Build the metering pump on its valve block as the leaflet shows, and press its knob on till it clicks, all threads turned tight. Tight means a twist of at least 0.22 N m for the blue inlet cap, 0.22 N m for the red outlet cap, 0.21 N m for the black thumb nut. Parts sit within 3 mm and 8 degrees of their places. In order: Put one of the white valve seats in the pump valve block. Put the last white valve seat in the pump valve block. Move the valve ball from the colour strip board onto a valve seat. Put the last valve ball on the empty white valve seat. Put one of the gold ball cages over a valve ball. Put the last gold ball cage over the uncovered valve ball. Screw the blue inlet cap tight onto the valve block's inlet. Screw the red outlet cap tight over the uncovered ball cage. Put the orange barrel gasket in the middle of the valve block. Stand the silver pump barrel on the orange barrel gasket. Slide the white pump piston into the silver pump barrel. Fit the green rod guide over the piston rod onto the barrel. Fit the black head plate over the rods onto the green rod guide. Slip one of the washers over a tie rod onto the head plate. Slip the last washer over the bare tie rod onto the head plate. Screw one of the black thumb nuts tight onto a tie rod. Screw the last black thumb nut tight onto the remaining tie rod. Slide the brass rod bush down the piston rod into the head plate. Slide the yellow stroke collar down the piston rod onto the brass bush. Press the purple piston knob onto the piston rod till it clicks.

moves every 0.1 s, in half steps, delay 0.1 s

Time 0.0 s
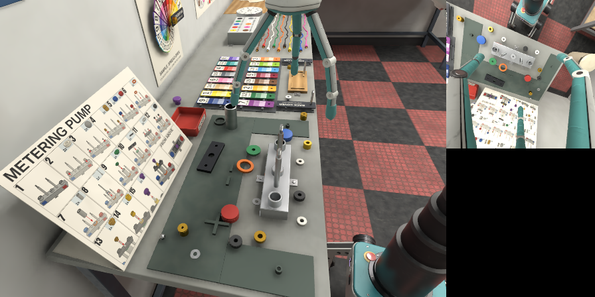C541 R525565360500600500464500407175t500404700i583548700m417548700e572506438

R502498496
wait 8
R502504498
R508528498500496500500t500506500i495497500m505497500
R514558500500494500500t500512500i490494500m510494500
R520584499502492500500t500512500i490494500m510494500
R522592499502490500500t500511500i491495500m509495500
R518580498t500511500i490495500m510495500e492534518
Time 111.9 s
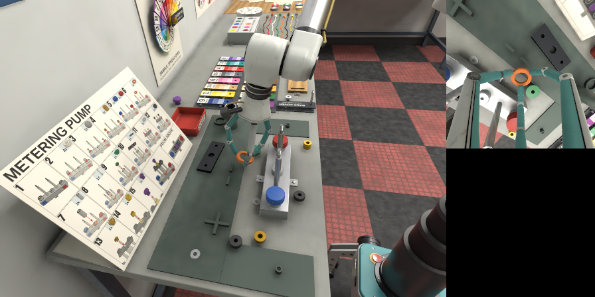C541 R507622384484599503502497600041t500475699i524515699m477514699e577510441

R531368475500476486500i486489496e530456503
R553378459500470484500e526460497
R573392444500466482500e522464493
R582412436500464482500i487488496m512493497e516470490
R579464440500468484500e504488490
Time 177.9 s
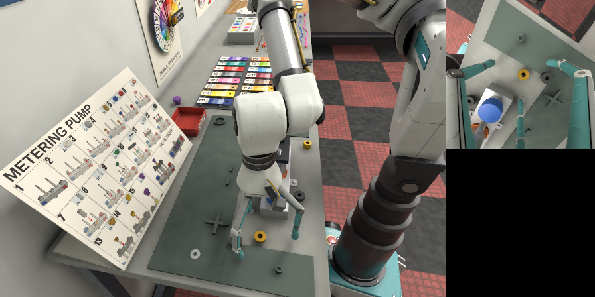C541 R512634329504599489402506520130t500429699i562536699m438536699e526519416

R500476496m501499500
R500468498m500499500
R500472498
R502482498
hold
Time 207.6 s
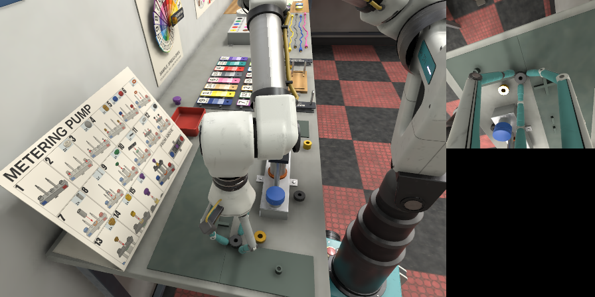C541 R498635325500600500449500586031t500478699i518511699m480511699e524513398

Rt500504500i497498500m503498500
Rt500504500i497498500m503498500
Rt500499500i501500500m503498500
Rt500501500i499499500m501500500
Rt500505498i494496498m505497498
Rt500507498i492495498m506496498
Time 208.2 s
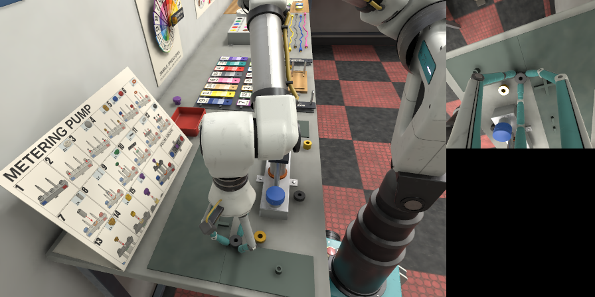C541 R498635325500600500448500586026t500481700i517510699m483510699e524513398

R504490502500492500500t500504499i495497499m504497499
R506472504500478500500t500504499i494497498m505497498
R510456510500464500500t500505499i493496498m507496498
R514448516500456500500
R519446522500454500500
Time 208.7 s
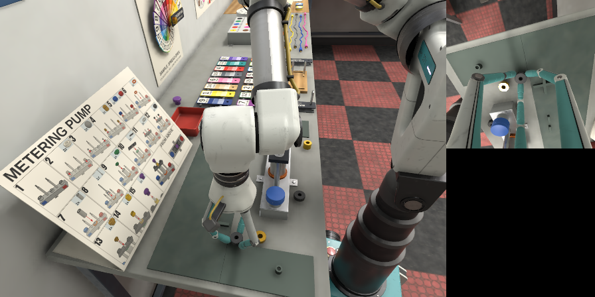C541 R499631326500600500440500580024t500482699i516509699m484510699e524512401

R523448525500454500500m506496498
R525450529500452500500e513478546
R527452531500452500500e513480546
R529452531502452500500
R529452529502452500500
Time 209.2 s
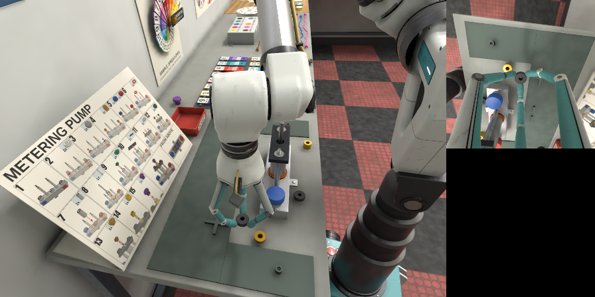C541 R503621331500600499417500556024t500482699i516509699m484509699e527508410

R529452529500452500500
R527454529500452500500
R527454531500454498500
R527454531502454498500i492497497
R529454529502452498500
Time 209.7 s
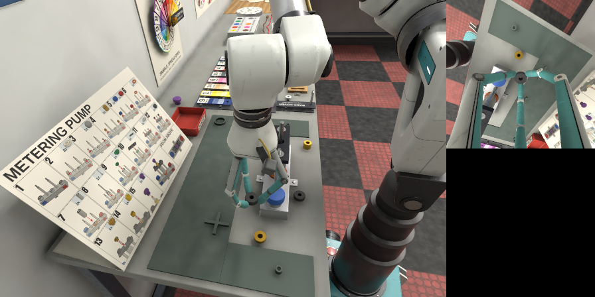C541 R508612338500600499403500525024t500482699i516509699m484509699e529505421

R527452529500452500500
R527454529500452500500e517492544
R527452529500452500500
R529454529502452500500
R529454527502452500500
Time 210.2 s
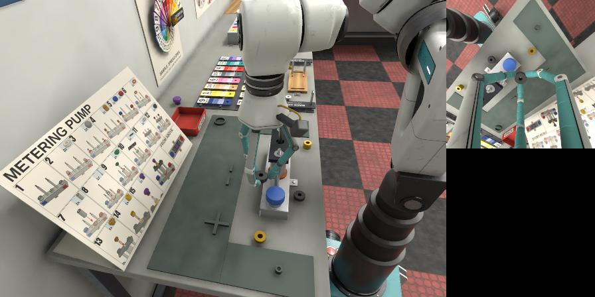C541 R514601345500600499401500487024t500482699i515510699m484509699e534503432

R527454527502454500500
R527452527500454498500
R527454529500452498500
R527452529500452500500
R527454529502452500500
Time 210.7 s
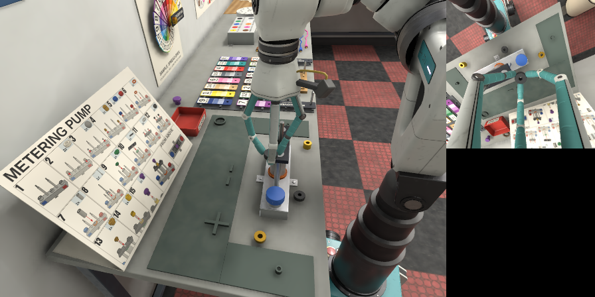C541 R519593351500600499409500458024t500482699i515510699m484509699e537503439

R527452527502452500500e521496536
R527454527502452500500i494496498m507497498
R527454527502452498500
R521468524502462500500
R510492514500476498500
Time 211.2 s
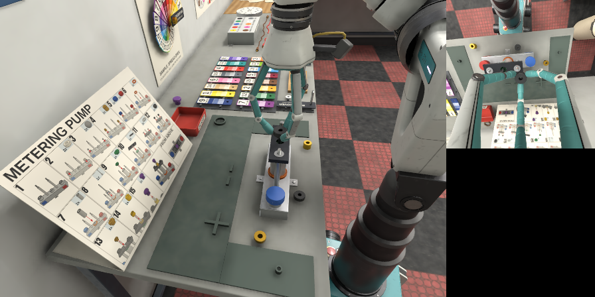C541 R524583357500600500429499429024t500482699i516509699m484510699e541503447

R500510506
R496516500
R496514498502500500500
R498508496
R500504496
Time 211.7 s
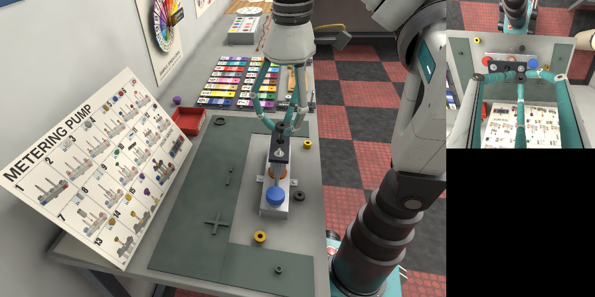C541 R525584360500600500437500422024t500482699i516509699m484510699e541505449

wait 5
R500498496
hold
hold
hold
hold
R502520496
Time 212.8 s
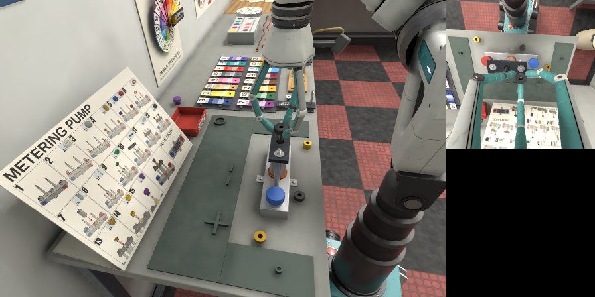C541 R525584359500600500437500422024t500482699i516509699m484510699e540505449

R504542496
R504556496
R502554496i493498498m507495498
R502542496
R502532496498500502500
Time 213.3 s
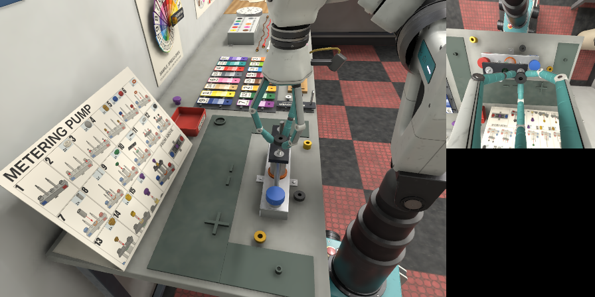C541 R525593359500600500437501422024t500482699i516510699m484510699e538509449

R502526496
R502522498
R502514498500510500500e502498500
R500506496500528500500
R500500496500562500500
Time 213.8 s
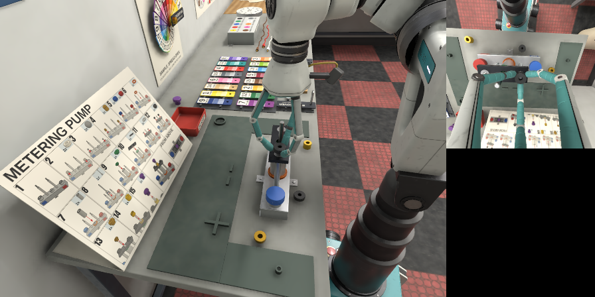C541 R525598359500600500433500426024t500482699i515510699m484509699e537510449

R502500496500594500500t500506498i493496498m508496497
R502500496500616500500t500505499i494497499m507496498
R502500496500618500500t500506498i493497498m508495497e524454487
R502500496500586500500t500505499i494498498m506495498
R502500496500548500500i492497498m507495498
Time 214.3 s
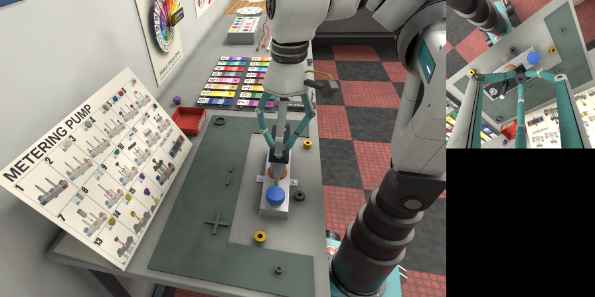C541 R525598359500600500401500487024t500482699i516509699m484510699e541502446

Rt500506498i491496497m509494497
R500500496t500507498i490495497m510493497
hold
hold
R500500496500498500500t500503499i495498499m505497498
R500500496500494500500t500501500i501500500m500501500
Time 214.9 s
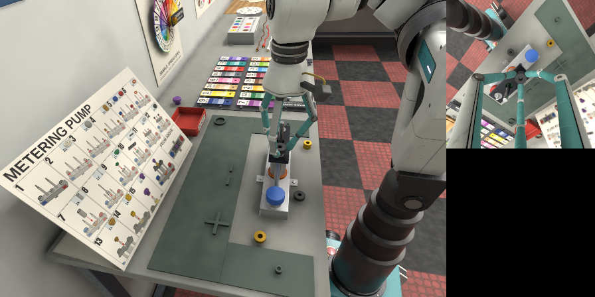C541 R525598359500600500400500495023t500482699i515509699m484510699e541501446

R500498496500484500500t500499500i501501500m499501500
R500498496500472500500t500499500i502501500m499501500
R500500498500464500500t500498500i502501500m499501500
R496500496500460500500t500498500i503501500m498501500
R470500489500470500500t500495500i504502500m496502500
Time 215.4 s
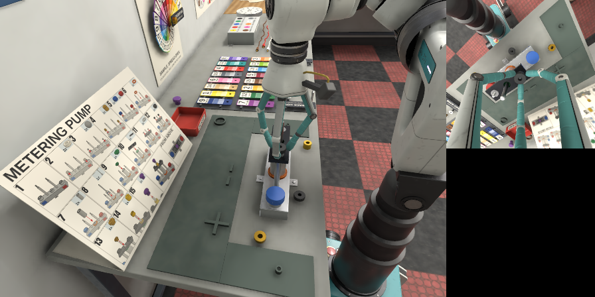C541 R525598359500600500403500476030t500479699i518511699m482511699e540504447

R449498475
R477498457t500497500e481500464
R525498447t500505499i501501500
R567498472t500513498
R584500516t500510498
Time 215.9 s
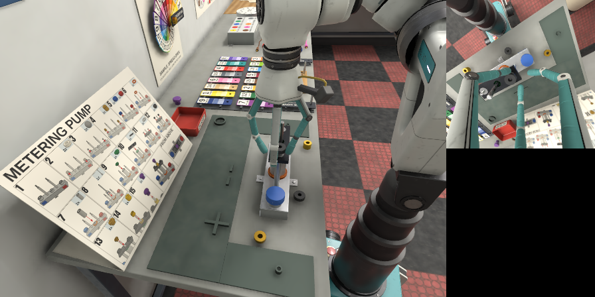C541 R524598352500600500405500469038t500474699i521513699m478513699e536504440

R558500567t500502500
R514500592t500499500
R464500581m497486500
R429500542t500499500m502485499
R418498480m500496500e471514469
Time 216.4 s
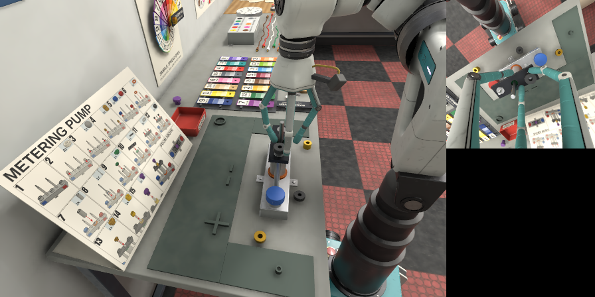C541 R528598364500600499405499469043t500475699i532510700m479515699e543505453

R430500434i487502499m499498500
R486500412i483500498
R546500415i496501499
R583498448t500512498i499503500
R586498506t500512498
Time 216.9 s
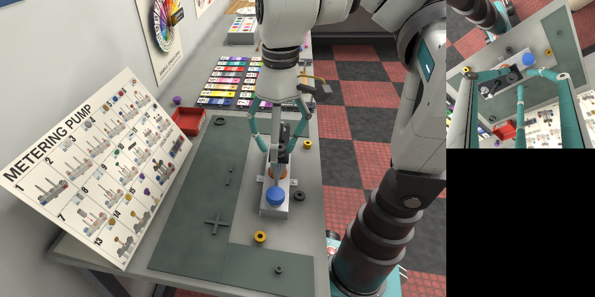C541 R523598354500600500405500469039t500472700i520511699m478513699e536506442

R554500567t500502500e546494575
R514500594t500499501
R464500583m498486500
R429500546i501500500m499482499
R418498482m500496500
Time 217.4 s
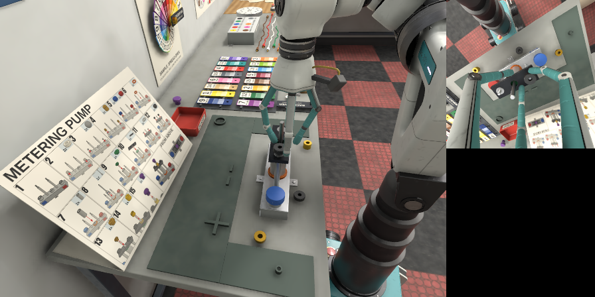C541 R526598365500600499405500469045t500475700i536507700m479514699e542506454

R432500434i485505499m499498500
R488500412i482502498
R546500415i496500500e478476430
R583498448t500512498i501500500
R586498506t500512497
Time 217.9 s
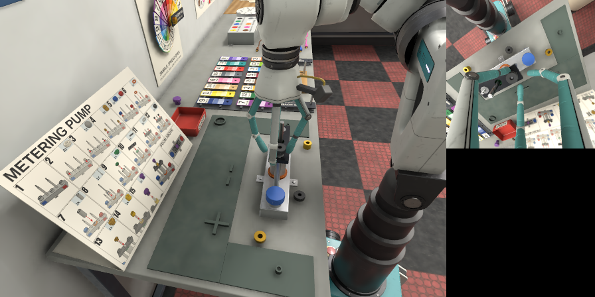C541 R523598354500600500405500469039t500471700i520513699m478512699e536506443

R554500565t500502499
R514500596t500499500
R464500583m498486500
R431500546m499482499
R418498480m500495500
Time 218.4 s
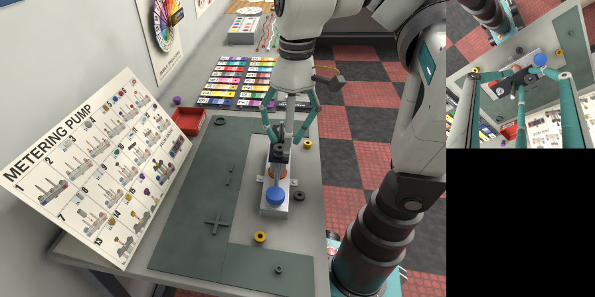C541 R526598365500600498405500469045t500475699i536508701m479514699e542507454

R432500434i484504498m499498500e454506431
R488500412i482502497e460488415
R546498415i496500500m500501500e478476430
R583496448t500512499i501500501
R584500508t500512498
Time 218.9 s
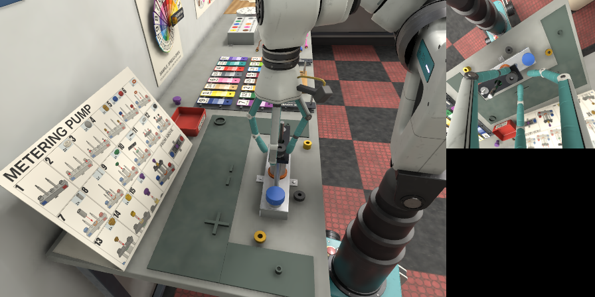C541 R525598352500600500405500469037t500474700i520513699m478512699e536505440

R554500567t500502500
R514500596t500499500
R464500583m497486500
R435500548m497481500
R450500491m499495500
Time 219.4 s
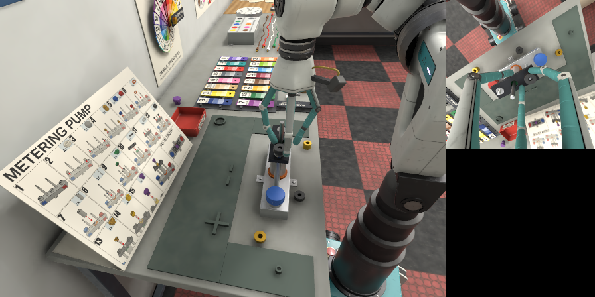C541 R528599364500600499405499469043t500475699i532510701m479514700e542506453

R485500456i485505498m499498500e477492455
R511500454i479505497m499500500
Ri488500498
Ri499500500m500501500
Ri503500501
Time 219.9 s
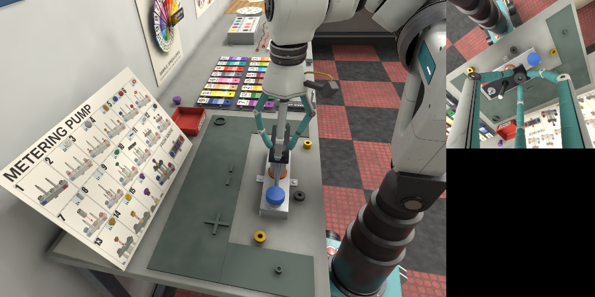C541 R525599359500600500405500469035t500475699i517513698m478512700e539506447

hold
hold
R472498487i501500500
R449500475
R473500455
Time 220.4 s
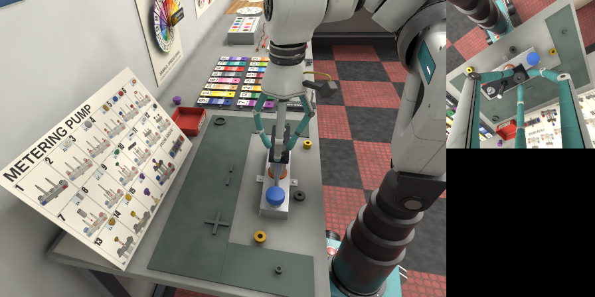C541 R523599358500600499405500469038t500474700i521513699m478512700e539506447

R523500445
R567500470t500514498
R584500516t500510498
R558498567t500501500e544494573
R514498592e548508591
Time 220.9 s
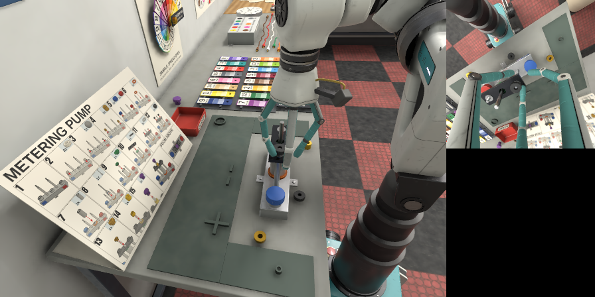C541 R529599354499600499405499469040t500477699i521513699m480525700e537505442

R464500581m498486499
R429498542t500499500m502486498
R418500480t500499500m500496500
R432500434i487502499m498498501
R488502412i483500498
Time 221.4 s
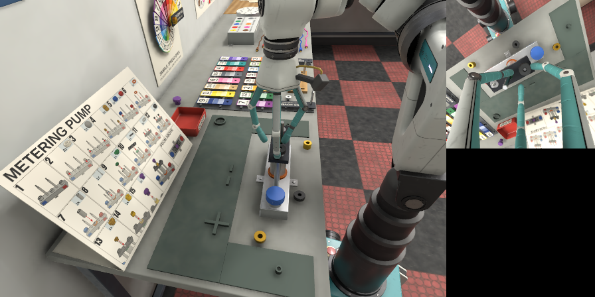C541 R519599362501600499405500469039t500475700i524512700m478512699e538509450

R546498415i496501499e476478429
R583496448t500512498i499503500e503472472
R586500506t500512498
R554500567t500502500
R514500594t500499500i501500500m501493499
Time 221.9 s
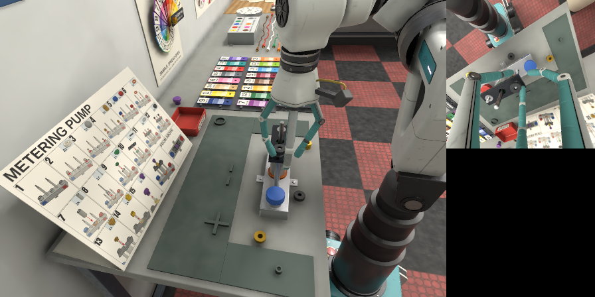C541 R529599355499600499405499469042t500477699i521513699m481529700e538504444

R464500583m498483499
R429500544m500481498
R418500480m500497499
R432500434i486502498m499500500e456502429
R488500410i483500498m500502501
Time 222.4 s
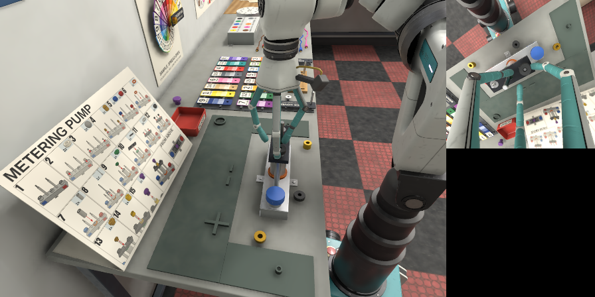C541 R521599364500600499405500469041t500475699i528513700m478511699e540509453

R546498415502500502500i496501500
R583496450t500513498i499502500m500501500
R586500508t500512499i501502501
R554500567t500502500
R514500594t500499500
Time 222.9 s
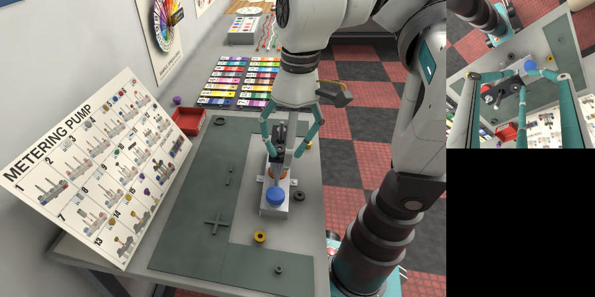C541 R529599355499600500405499468042t500477699i522513700m483529699e538505444

R464500583m497486500
R429500546m499482499
R418498482m500496500e473514471
R432500434i484504498m499498500e456502431
R488500410i481502497e460488417
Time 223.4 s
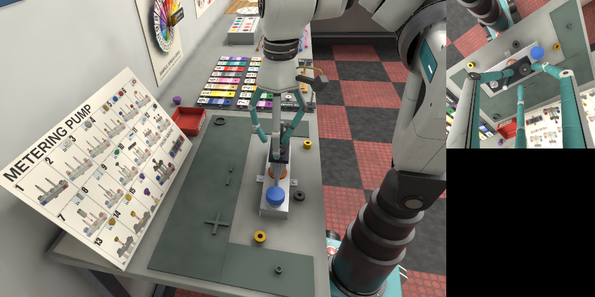C541 R519599362500600499405500469039t500475699i524513700m478512699e538509449

R546498415i497500499e476480431
R583496448i501500500e501478476
R586500508t500512498e527480527
R554500567t500502500i502500500
R514500594t500500501
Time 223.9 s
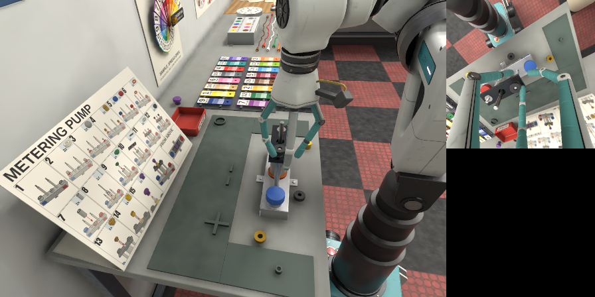C541 R529599354499600500405499469040t500477699i521513699m480524700e536505441

R464500583t500498501i501500500m496483500
R435500548m496479499
R450498493m500496500
R485500456502496500500i485505499m500501500
R507500452502468502500i479510499
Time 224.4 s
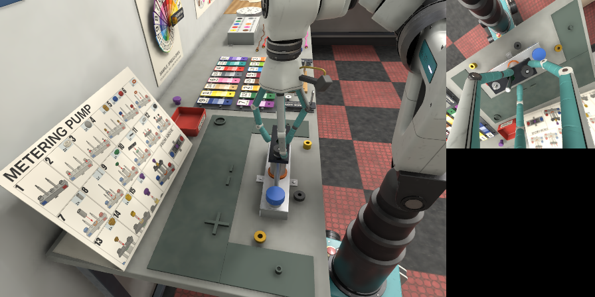C541 R523599363500600499405500468043t500475700i532509700m478511699e539509451

R513500468502436502500i485503498e480514480
R508498486500410500500i497501500e484530502
R504498496500402500500i502500500
R502498498500428500500i504500501
R502498498500460500500
